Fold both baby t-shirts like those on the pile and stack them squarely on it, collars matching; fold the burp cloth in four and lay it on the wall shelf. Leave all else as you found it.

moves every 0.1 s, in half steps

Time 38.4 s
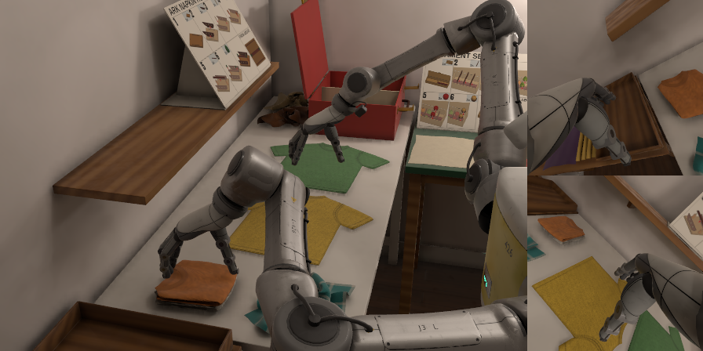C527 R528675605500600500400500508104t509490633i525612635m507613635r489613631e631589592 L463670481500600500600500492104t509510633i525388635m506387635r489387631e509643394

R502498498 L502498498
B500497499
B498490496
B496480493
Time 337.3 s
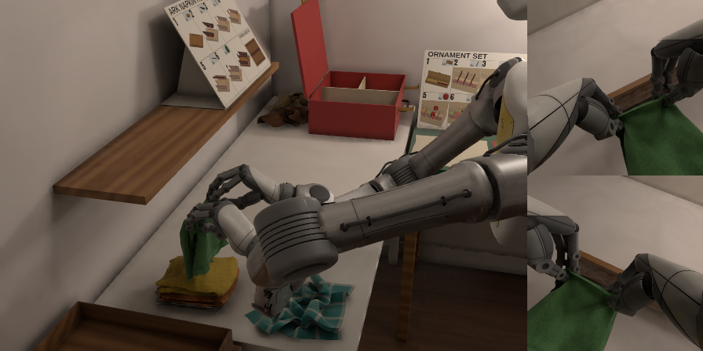C527 R464668544406534498466406506001t516538634i526554636m507557638r489552632e587688598 L457668519420534550532594488000t517460633i527444636m505443638r489448631e506621424

R498498502t506541479 L498496502t505461479
R489498505t506541479 L490498503t505461479
R479498507t506541479 L479498505t505461479
R469498508t506541479 L469498508t505461479e502518500
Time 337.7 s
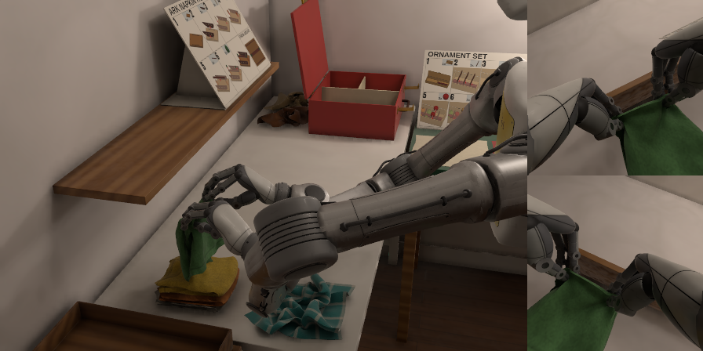C527 R461668545406534498466406506001t516538634i526554636m507557638r489552632e586687598 L454668520420534550532594488000t517460633i527444636m505443638r489448631e506621425

R462498509t506541479 L462498511t505461479e502520502
R460498510t506541479 L462500509t505461479
R462498511t506541479 L462498511t505461479
R462498511t506541479 L462498511t505461479
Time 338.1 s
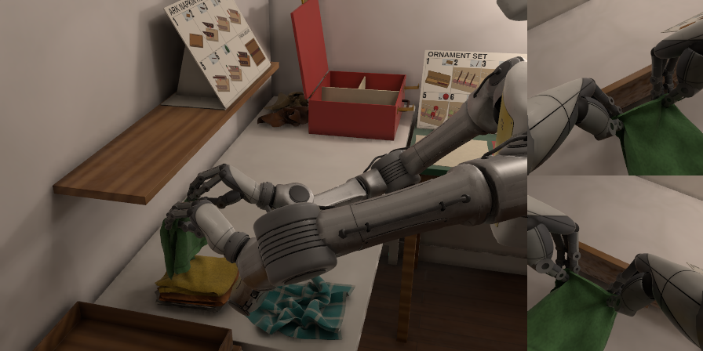C527 R452668547406534498466406506001t516538634i526554636m507557638r489552632e580683597 L445668522420534550532594488000t517460633i527444636m505443638r489448631e506623426

R462500511t506541479 L462498511t505461479
R462502513t506541479 L462500511t505461479e494504527
R464502513t506541479 L462502511t505461479
R464504513t506541479 L464504513t505461479
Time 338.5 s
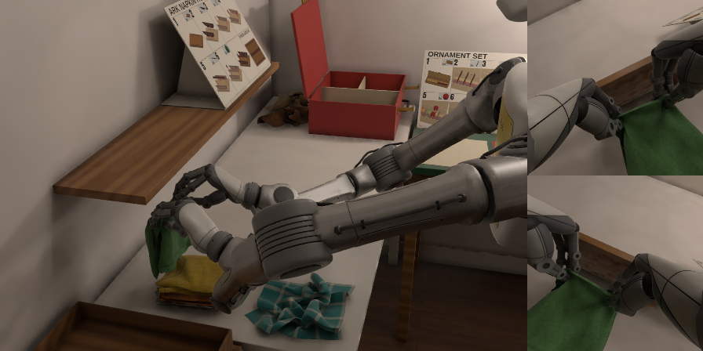C527 R444669549406534498466406506001t516538634i526554636m507557638r489552632e574679596 L436669524420534550532594488000t517460633i527444636m505443638r489448631e505624430

R464506511t506541479 L464508511t505461479
R466514509t506541479 L466514509t505461479
R475522508t506541479 L473522506t505461479
R485530506t506541479 L485530506t505461479e502526527
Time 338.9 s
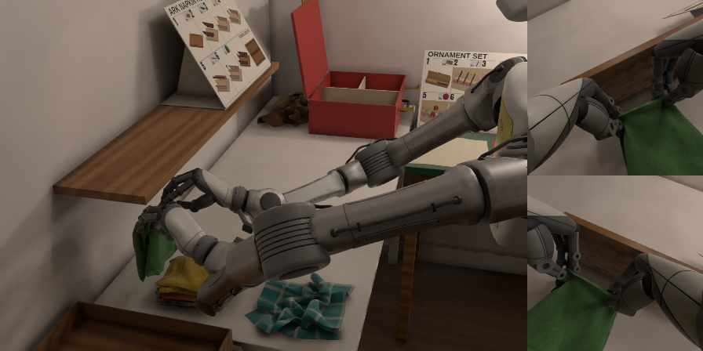C527 R437673551406534498466406506001t516538634i526554636m507557638r489552632e568674594 L429673526420534550532594488000t517460633i527444636m505443638r489448631e505628434

R495536503t506541479 L498536502t505461479e505532519
R506534501t506541479 L506534499498500500500t505461479e507540507
R519526497499500496500t506541479 L517526494498500498500t505461479e507534495
R531514492499498492500t506541479 L531514492497500493500t505461479
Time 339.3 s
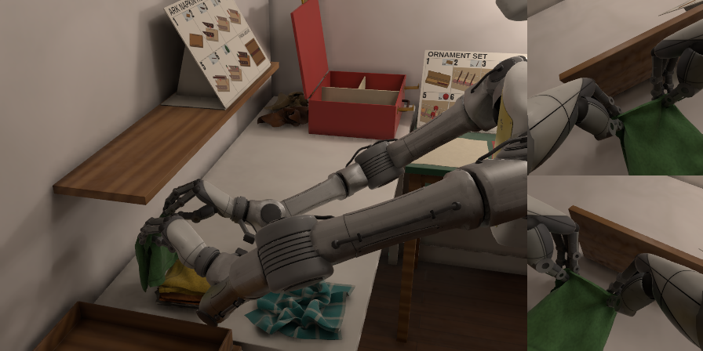C527 R438680551407535498464407506001t516538634i526554636m507557638r489552632e568675593 L431680526421535550533593487000t517460633i527444636m505443638r489448631e506634435

R540504490499498490500t506541479 L540504490495500491500t505461479
R544504490497500490500t506541479 L544506490495500489500t505461479
R544508490498500488500t506541479 L542508490495500489500t505461479
R540512490498500488500t506541479 L540512492496500487500t505461479
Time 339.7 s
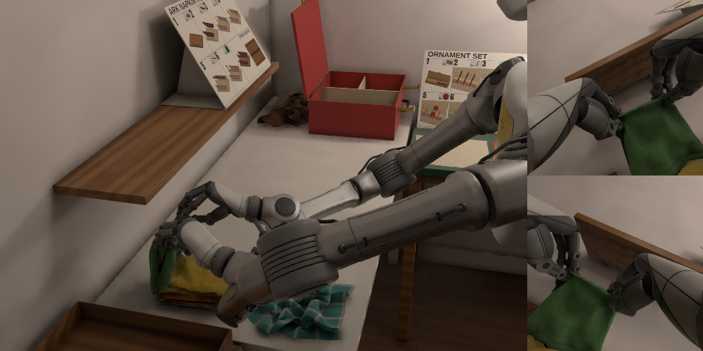C527 R446682549410544497456410507001t516538634i526554636m507556638r489552632e576682594 L439682523424543548541590484000t517460633i527444636m505443638r489448631e507632429

R540514492498500488500t506541479 L538514491496500487500t505461479e502492484
R538516491498500488500t506541479 L538516491496500487500t505461479e502494488
R538518491498500488500t506541479 L537518493494500487500t505461479e502496488
R535522493498500488500t506541479 L535522493494500487500t505461479e501498492
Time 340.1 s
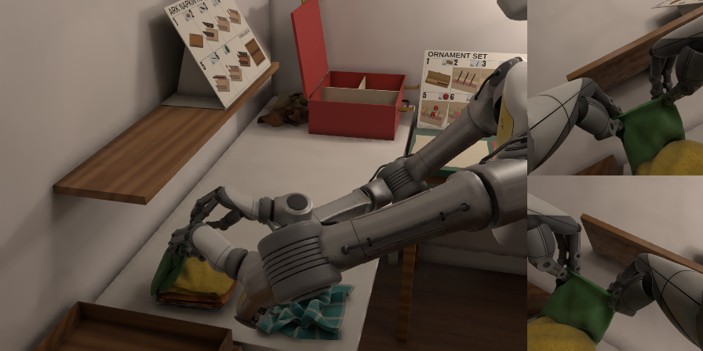C527 R454687547415552496448415508001t516538634i526554636m507556638r489552632e583687593 L447687522428552546550585481000t517460633i527444636m505443638r489448631e508631425

R533524495498502486500t506541479 L533524495494502487500t505461479e503504490
R531524494498502486500t506541479 L531524494496500487500t505461479e503504492
R531526492498500486500t506542479 L531526494496500487500t505461479
R529526494498500486500t506542479 L531526494494500487500t505461479
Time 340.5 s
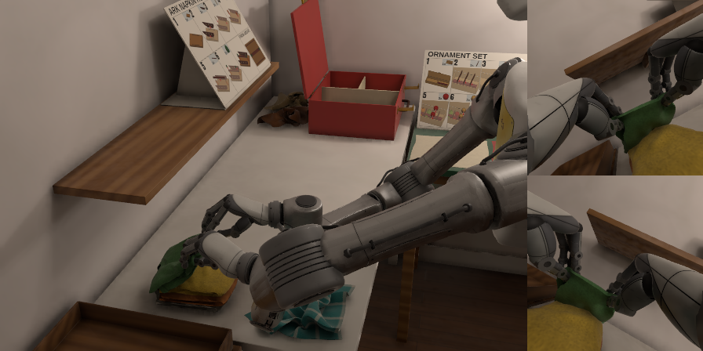C527 R460693545420560495439421510001t516538634i526554636m507556638r489552632e588691593 L453693520434560544557579478000t517460633i527445636m505443638r489448631e508631423

R529528496498500486500t506542479 L529528496494500487500t505461479
R529530496498500486500t506542479 L527530496494500485500t505461479
R527530496496500485500t506542479 L527530496494500485500t505461479e500502500
R525532496496500485500t506542478 L525530496494500485500t505461479e500500502
